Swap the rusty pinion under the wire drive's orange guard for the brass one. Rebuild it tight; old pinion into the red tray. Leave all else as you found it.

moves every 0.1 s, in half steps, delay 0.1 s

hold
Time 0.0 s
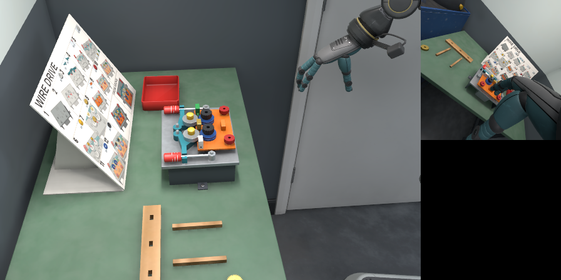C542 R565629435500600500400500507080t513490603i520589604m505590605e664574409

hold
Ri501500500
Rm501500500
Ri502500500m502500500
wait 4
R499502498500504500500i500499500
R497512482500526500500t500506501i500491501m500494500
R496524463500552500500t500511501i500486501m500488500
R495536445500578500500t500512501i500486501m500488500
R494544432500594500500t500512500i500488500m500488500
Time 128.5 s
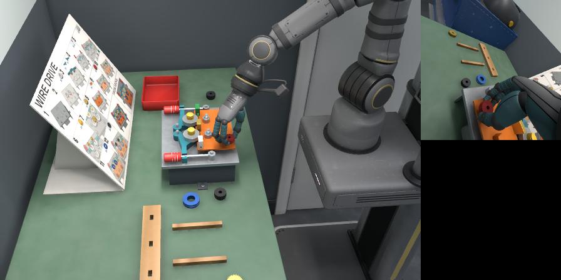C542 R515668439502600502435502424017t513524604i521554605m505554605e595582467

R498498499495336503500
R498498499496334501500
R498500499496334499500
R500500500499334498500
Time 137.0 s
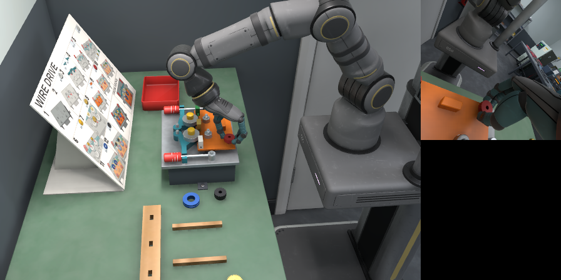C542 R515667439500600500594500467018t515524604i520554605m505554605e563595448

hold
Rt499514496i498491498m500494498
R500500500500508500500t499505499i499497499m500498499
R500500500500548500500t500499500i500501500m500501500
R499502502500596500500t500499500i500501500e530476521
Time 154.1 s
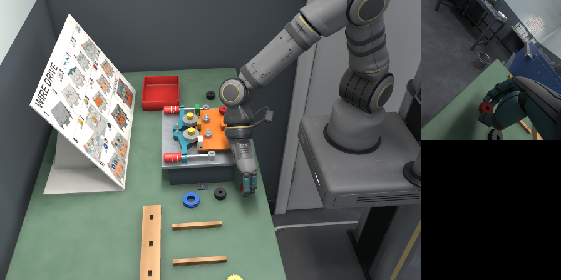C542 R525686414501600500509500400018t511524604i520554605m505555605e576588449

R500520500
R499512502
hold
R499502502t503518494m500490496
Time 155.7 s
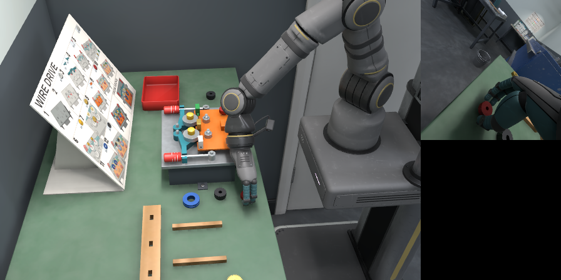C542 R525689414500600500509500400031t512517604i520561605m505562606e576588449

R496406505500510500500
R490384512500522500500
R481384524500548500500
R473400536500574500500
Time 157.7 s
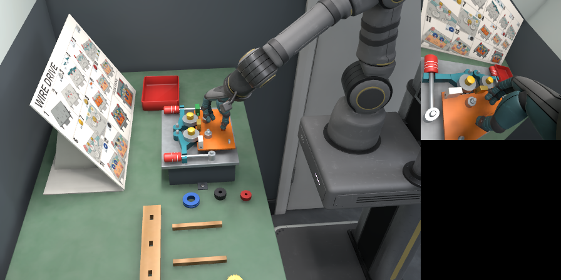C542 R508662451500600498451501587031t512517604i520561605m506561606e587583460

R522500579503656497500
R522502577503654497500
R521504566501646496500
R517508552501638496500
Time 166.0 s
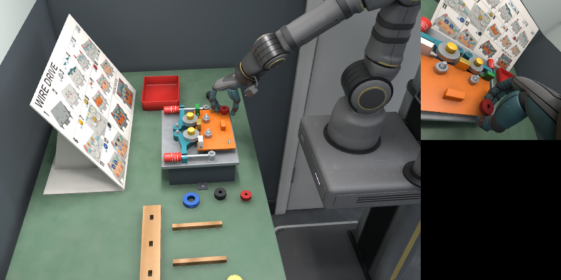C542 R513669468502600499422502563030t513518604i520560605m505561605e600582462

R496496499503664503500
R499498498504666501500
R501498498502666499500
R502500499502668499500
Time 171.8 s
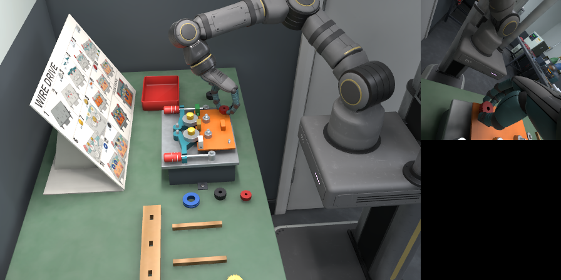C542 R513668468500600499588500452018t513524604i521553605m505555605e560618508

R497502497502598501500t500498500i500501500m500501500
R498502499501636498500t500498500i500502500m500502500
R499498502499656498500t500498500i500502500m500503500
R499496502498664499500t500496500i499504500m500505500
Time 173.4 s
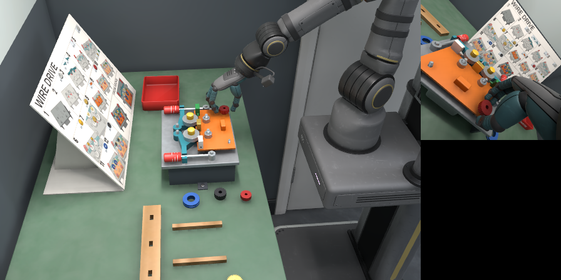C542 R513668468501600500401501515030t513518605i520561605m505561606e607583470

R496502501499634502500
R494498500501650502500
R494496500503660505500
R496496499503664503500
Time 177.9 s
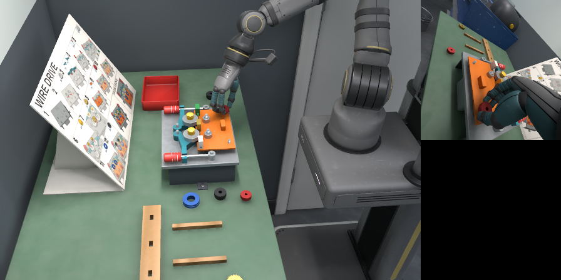C542 R513667468499600501451500413017t515524604i520554605m505555606e595605513

R495504503501334498500
R496502501501334498500
R496502501501334496500
R496502501501336496500e369532443
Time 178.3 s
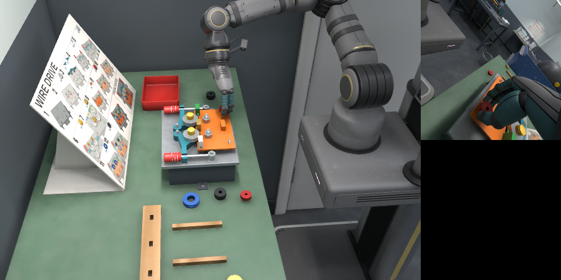C542 R513667468498600500537501407017t515524604i520553605m505555606e572618516

R496500499501370496500t496520492
R496500499501418496500
hold
Rt495520493
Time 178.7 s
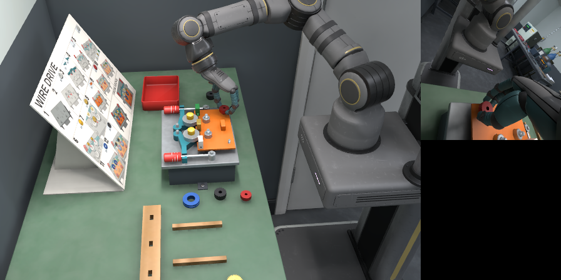C542 R513667468499600499586500449017t515524604i520553605m505555606e560620509

hold
hold
R498500499500500500500
hold
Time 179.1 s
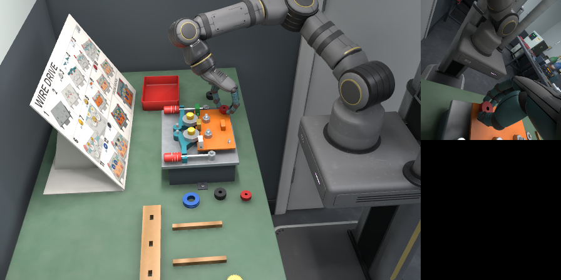C542 R513667468500600500588500452017t513524604i520553605m505555606e560620509

hold
hold
hold
R497500497t498510497i499496499m500494498
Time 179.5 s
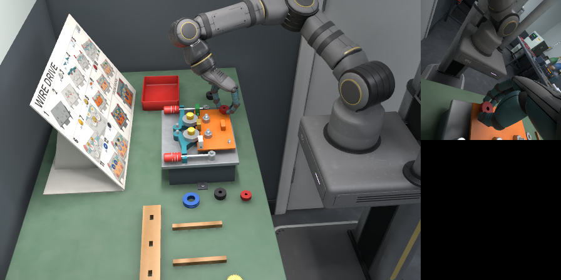C542 R513667468500600499588500452017t513524604i520553605m505555606e560620509

R497500497502510499500t501500500i500500501m500499500
R497502497502550499500t500499500i500501500m500501500
R499504498502598499500t500499500i500501500m500502500
R498502499500636500500t499499500i500501499m500502500
R499500502498656499500t499498500i500502500m500503500
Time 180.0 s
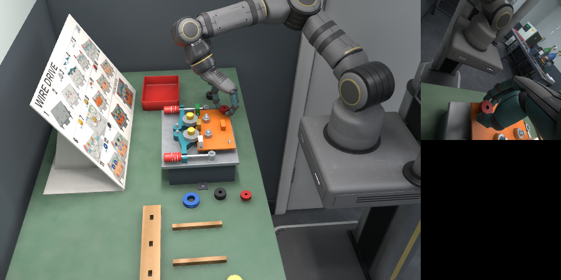C542 R513668468499600501571501430022t513522604i521556606m505557606e567618513

R499496502498664499500t500495500i499505500m500504500
R499496502498666499500
R499496502498666499500t500498500
R499498502496666499500
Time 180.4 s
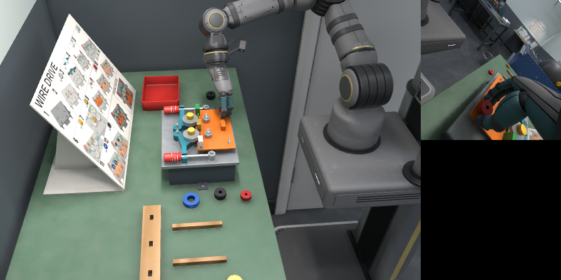C542 R513668468499600501494501400030t513517604i520560606m505560606e588607514

R499498502496668501500
R499500502498664501500
R501506502498650499500
R501512502498634499500e539428337
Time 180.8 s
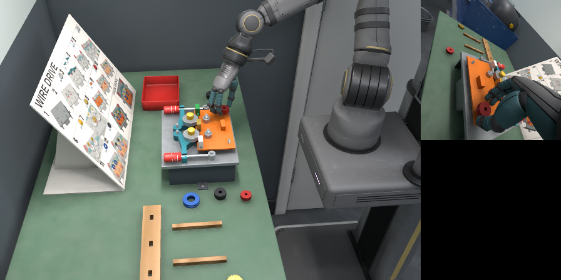C542 R513666468499600501419500441031t513518604i520561606m505561606e606590494

R499514502498620499500e519454358
R500510500498612499500e506470375
R498506499498608501500e495480391
R499506498498610501500
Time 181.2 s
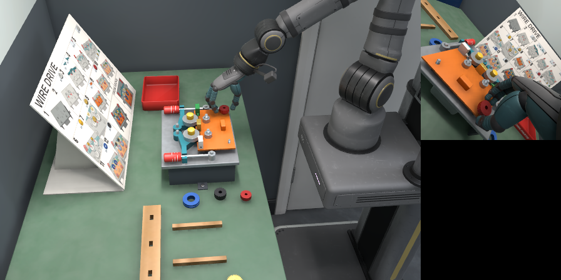C542 R513667468501600501400501502031t513518604i520561606m505561606e608584473

R498504499499624502500
R496502501499640502500
R494498500501654502500
R494496500503662503500
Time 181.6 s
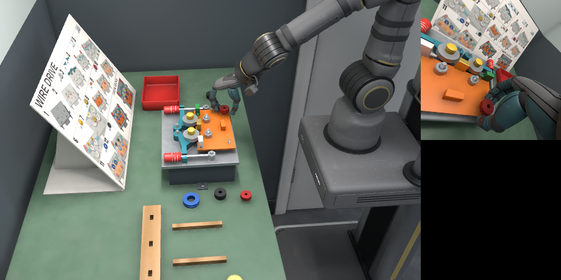C542 R513668468502600499422502563031t513518604i520561606m505561606e600582464

R496496499503664503500
R501498498504666501500
R501498496502666501500
R501500496502666499500
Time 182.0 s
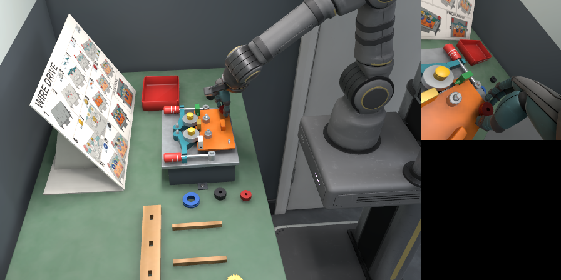C542 R513668468500600499498501600031t513518604i520561606m505561606e580585460

R501500498501666498500
R501500498501660498500
R501500498501620498500
R499498498501572498500
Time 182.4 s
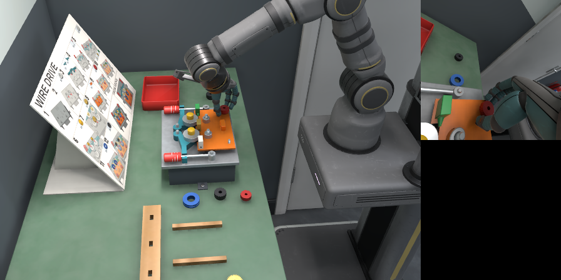C542 R513668468499600500575501566031t513518604i520561606m505561606e565591460

hold
hold
R500500500498504499500
hold
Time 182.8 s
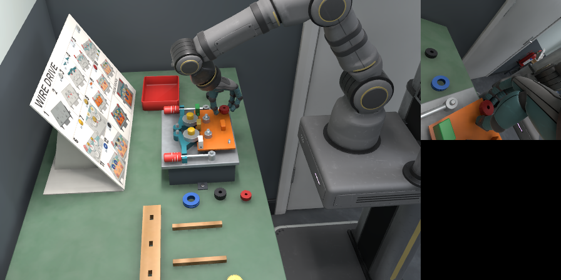C542 R513668468500600500588500548031t513518604i520561606m505561606e563593460

R499500502
Rt500503500i500497500m501497499
Rt500506500i500494500m501494499
hold
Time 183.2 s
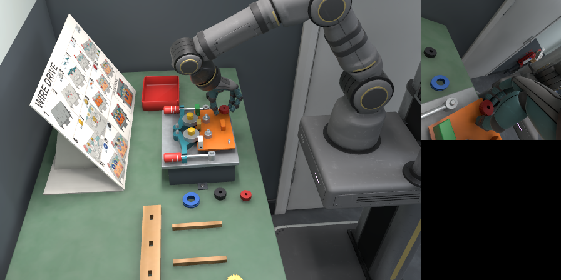C542 R513668468500600500588500548028t513519604i520560606m505560605e563593460

Rt500505500i500494500m500495500
Rt499500500i500499500m499500500
Rt500507498i500496499m499497499
R500500500500494500500t501515495i499492497m499493497
R500500500500456500500t502521493i499489496m500490496
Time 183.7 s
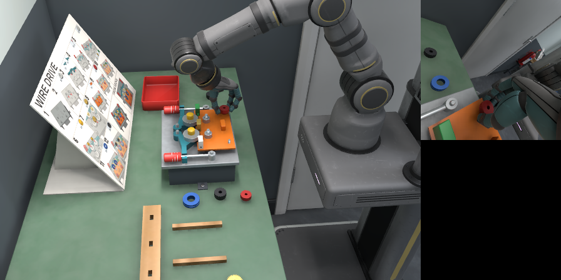C542 R513668468500600500588500548020t513523604i520555606m505556605e563593460

R500498500500408500500t501517495i499491497m500492497
R500498500500368500500t500514496i499492498m500493498
R500496500500348500500t500516495m500492497
R500496500500338500500t501518494i498491497
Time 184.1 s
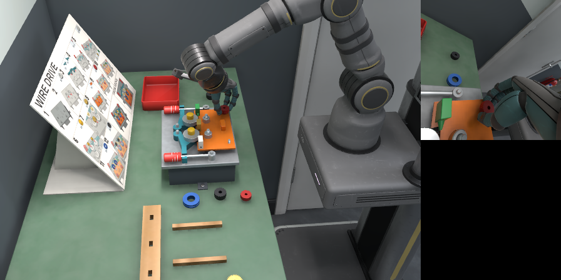C542 R513668468500600499549501587018t513523604i520554605m505555605e572588459

R500496500502334501500t501520493i498490497m500491496
R500496500502334501500
R502496501502334501500
R502496501502334501500
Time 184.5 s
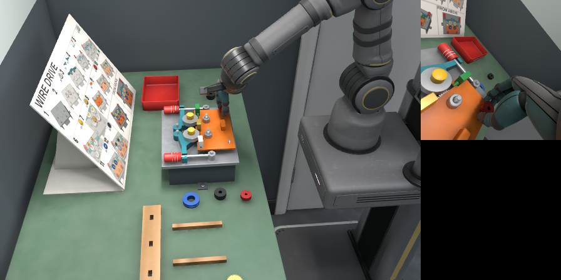C542 R513668468500600499464501593018t513523604i520554605m505555605e591583462

R501498502500336500500
R501496502501348502500
R499496502501364502500
R499494502501378504500
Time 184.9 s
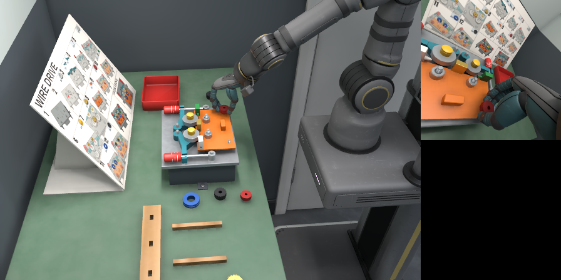C542 R513668467502600500407502537018t514524604i520554605m505555605e606583466

R497494503501386504500e517518602
R496494505499390504500
R497494503498388501500
R497494503498376501500t499519494e470572681
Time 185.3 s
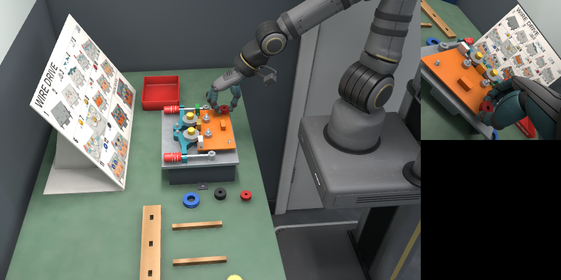C542 R513667468500600501402500478018t515524604i520554605m505555605e608586483

R497498503498358499500
R497502503498344499500
R495506503499338498500
R495506503499336498500t497519493
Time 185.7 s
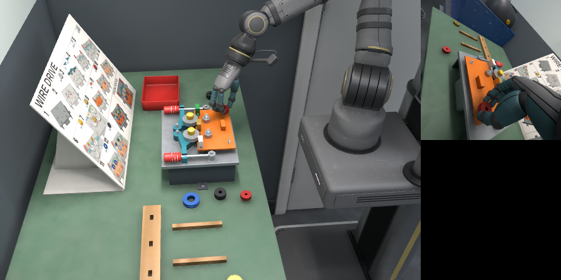C542 R513666468499600501446500416017t515524604i520554605m505555605e599602510

R495506503499334498500
R495504503499334498500
R496504501501334498500
R496502501501334498500
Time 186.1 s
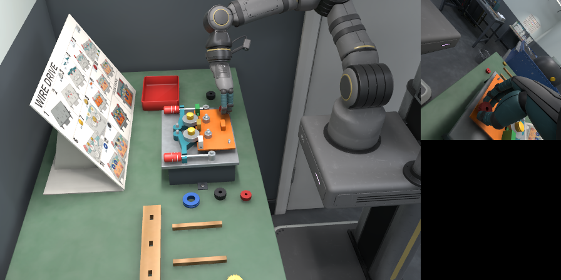C542 R513667468499600500530500405017t515524604i520553605m505555604e577616517

R496502499501340498500e374526440
R494502498501378496500
R496500499501426496500t496519493
hold
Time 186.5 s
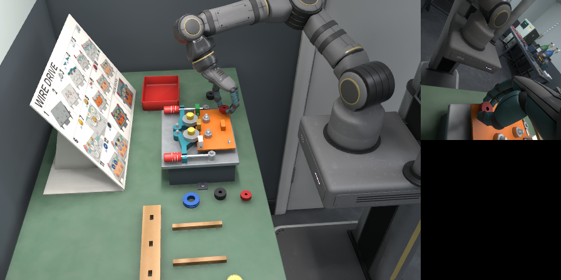C542 R513667468499600500585500447017t515524604i520553605m505555604e561620510

hold
R497502497
hold
hold
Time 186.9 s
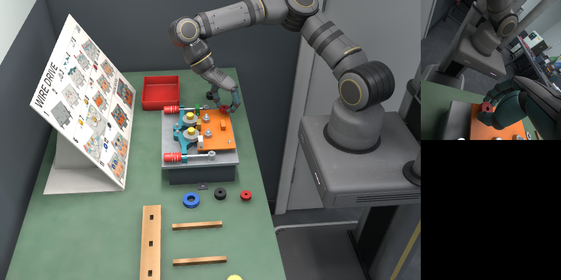C542 R513667468500600500588500452017t514524604i520553605m505556604e560620509

R498500499
hold
hold
hold
R499500498500500500500t497517494i499492497m500491497
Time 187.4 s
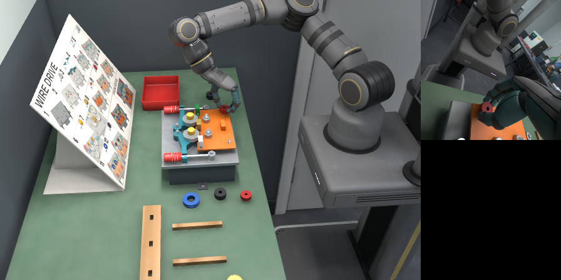C542 R513667468500600500588500452017t513525604i520553605m505556604e560620509

R497502495500508500500t499508498i499497499m500496499
R497504495500548500500t501500500i500501500m499500500
R497506495500596500500t500499500m500501500
R499506498500636500500t500499500i500502500m500502500
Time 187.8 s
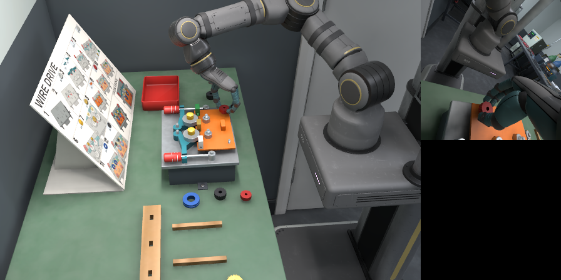C542 R513667468500600500582500443020t514523604i520555605m505557605e563619511

R498502499500656500500t499498500i500501500m500502500
R499498502498662499500t500497500i499503500m500504500
R499498502498664499500t500497500i499503500m500502500
R499498502496666499500
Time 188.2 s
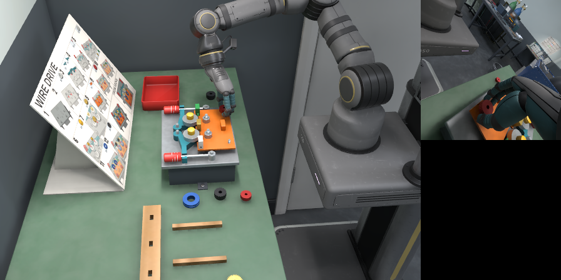C542 R513668468499600501516501401026t513520604i520557605m505559605e583611515

R499498502496666499500i500502500
R500498500498666501500t500499500
R499500502498664501500m500501500
R501506502498652501500i500501500e569402326
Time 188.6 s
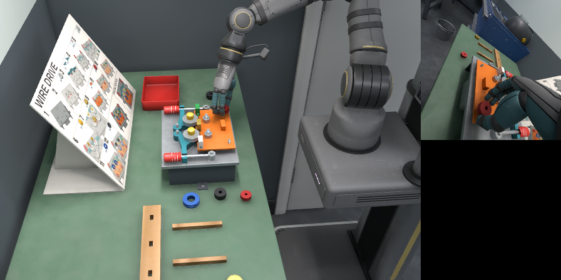C542 R513666468500600501435501424029t513519604i520560605m505560605e603594501

R501512502498636499500e541428337
R500512500498622499500e519452356
R500510500498614499500
R499508498498610501500
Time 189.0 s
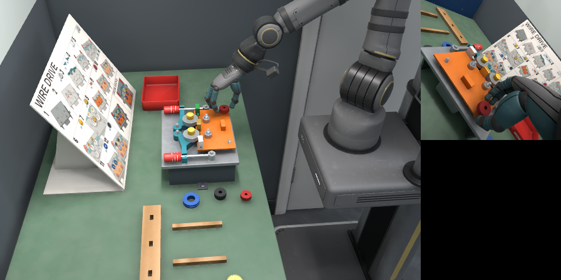C542 R513667468500600501401500488030t513518604i520561605m505561605e608584477

R499508498498614501500
R498506499498628501500
R496502501499644502500
R494498500501656502500
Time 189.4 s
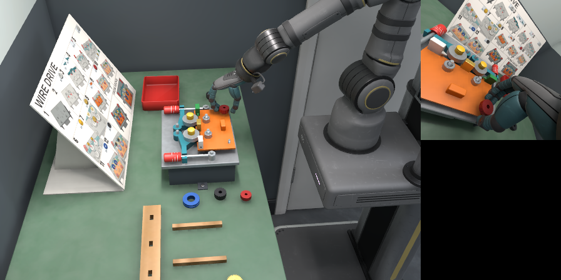C542 R513668468502600500412502548030t513518604i520561605m505561605e603582465

R494496500503662503500
R496496499503664503500
R501498498504666501500
R501498496502666501500
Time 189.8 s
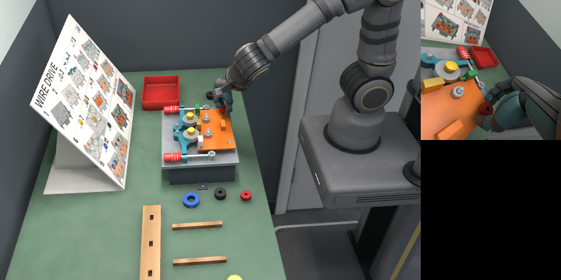C542 R513668468500600499479501598030t513518604i520561605m505561605e585584461

R501500496502666499500
R501500496501664498500
R501500498501652498500
R501498498501610498500
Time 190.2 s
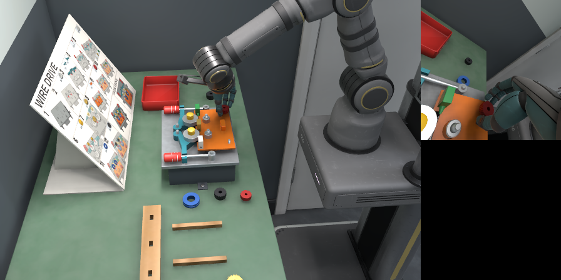C542 R513668468499600500562501579030t513518604i520561605m505561605e568590460

hold
hold
R500500500498510499500
hold
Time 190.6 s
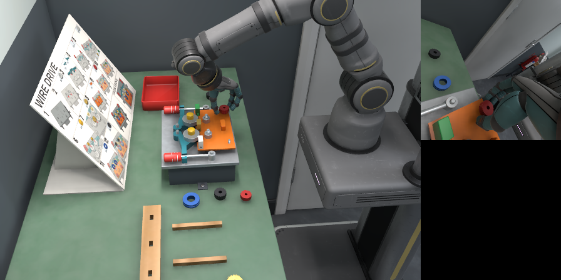C542 R513668468500600500586500551030t513518604i520561605m505561605e564592460

hold
hold
Rt500503500i500497500m500497500
Rt500505500i500495500m500496500
Rt500505500
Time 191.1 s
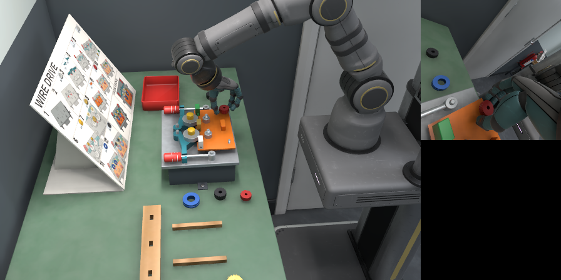C542 R513668468500600500587500550028t513519604i520560605m505560605e564592460

Rt500504500i500495500m500496500
Rt500499500i500495500m500496500
R499498502500492500500i500499500m500496501
R499498502500450500500t500505499i500497499m500499500
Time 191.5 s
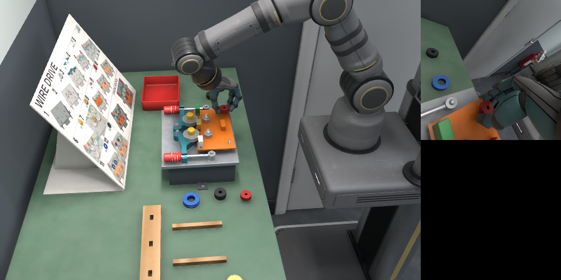C542 R513668468500600500586500551022t513521605i520555606m505555605e564592460

R498500499500404500500t501514496i499494498m500497498
R498500499500366500500t502521494i499490497m500493496
R500498500500346500500t502521493i499490497m499491496
R500496500502338501500m499490496
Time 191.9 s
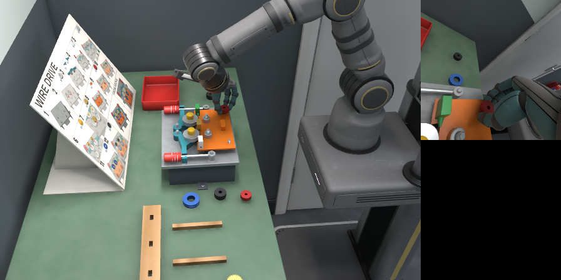C542 R513668468500600499544501590018t513524604i520554605m505555605e573588459

R499496502502334501500i498490497
R499496502502334501500
R499496502502336501500t501520493
R502496501502338501500
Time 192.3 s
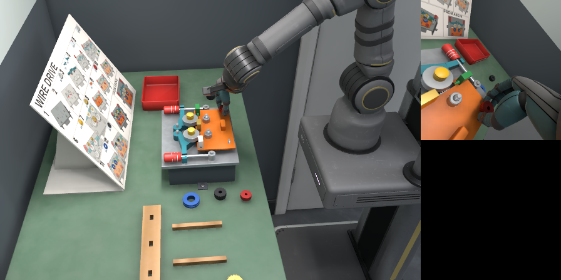C542 R513668468500600499459501591018t513523604i520553605m504554604e592583462

R502498501502342501500m501493497
R501496502501352502500
R499496502499366502500
R497494503499378504500e530512585
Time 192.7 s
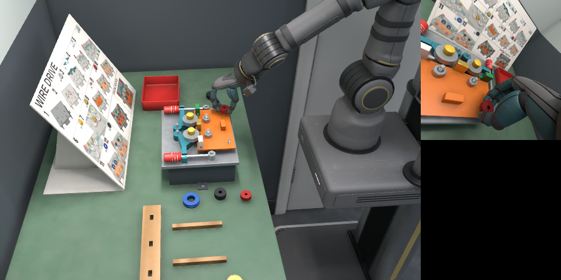C542 R513668468502600500406502533018t514525604i520555605m505556605e607583467

R497492503499384504500t500518494i498489496m500490496
R497494503499388504500
R495494503499384502500e483552664
R495496503498370499500
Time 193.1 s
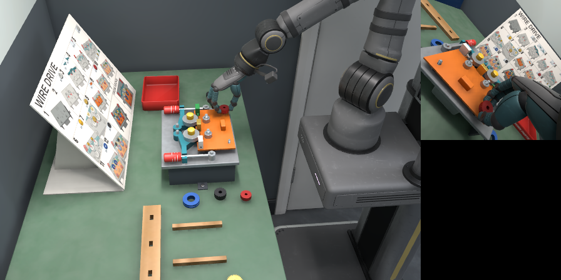C542 R513667468500600501404500473018t513524604i520554605m506555605e608587485

R498498501498354499500
R498502501499342498500
R498502501499336498500
R498502501499334498500t500520493m499492497
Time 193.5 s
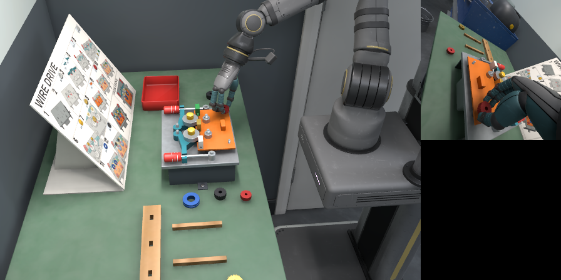C542 R513666468499600501452500412018t513523604i520554605m506554605e597603512

R498500501499334498500
R498498501501334498500
R498496501501334498500
R498496501501334498500
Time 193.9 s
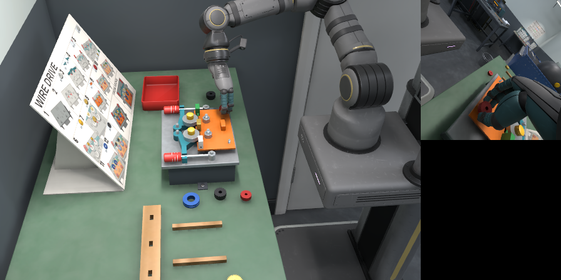C542 R513667468499600500538501407018t513524604i520554605m504554605e574617516

R498496501501346498500e386520439
R498494501501388498500
hold
hold
